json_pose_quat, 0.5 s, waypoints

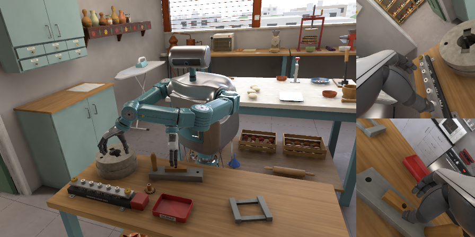R 402 142 97, 0 0 -100, 77 64 0, 45, tips 15 17 125, 21 77 125, 4 77 125. L 647 31 226, 0 0 -100, -64 77 0, 83, tips 15 2 125, 21 -96 125, 4 -96 125. Base. Camera 1048 892 756, -62 -68 -40, -72 70 -7
{"right": {"position": [0.402, 0.142, 0.097], "rotation": [0.002, 0.423, 0.906, 0.001], "gripper": 0.045, "thumb": [0.015, 0.017, 0.125], "index": [0.021, 0.077, 0.125], "middle": [0.004, 0.077, 0.125]}, "left": {"position": [0.647, 0.031, 0.226], "rotation": [0.002, -0.338, 0.941, 0.001], "gripper": 0.083, "thumb": [0.015, 0.002, 0.125], "index": [0.021, -0.096, 0.125], "middle": [0.004, -0.096, 0.125]}, "base": [0.000, 0.000, 0.000]}

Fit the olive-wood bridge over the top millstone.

{"right": {"position": [0.403, 0.143, 0.055], "rotation": [0.002, 0.425, 0.905, 0.000], "thumb": [0.014, 0.017, 0.124]}, "left": {"index": [0.021, -0.097, 0.125]}}
